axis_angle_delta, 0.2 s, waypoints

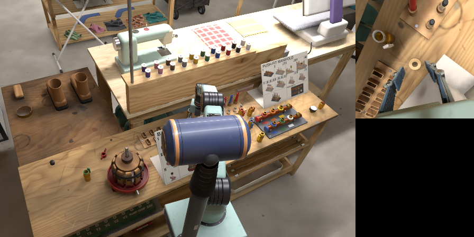R 627 -208 56, -1 0 -100, -51 -86 1, 67. Base. Camera -443 394 1378, 63 -28 -72, -33 -94 8

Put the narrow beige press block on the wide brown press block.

position: 0.0 -0.1 -0.8; rotation: -0.57 -0.78 0.24 0.5
base: 0.0 0.0 0.0
